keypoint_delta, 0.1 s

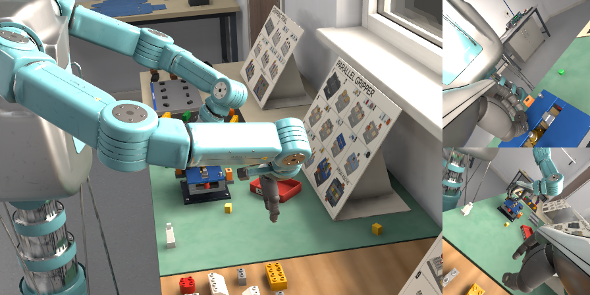R 61 639 1056, 0 100 0, -13 0 99, 18, tips 15 24 124, 15 70 126, 6 43 74. L -127 685 1384, -5 100 0, 100 5 -3, 18, tips 16 -31 124, 24 -64 125, 6 -64 125. Base. Camera 773, -3 42 91, 100 6 0

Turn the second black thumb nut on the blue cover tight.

R500500500499501505500501496t500500500i500500500m500500500 L499500499505501500496500500t501501500i500499500m500499500 B500500500
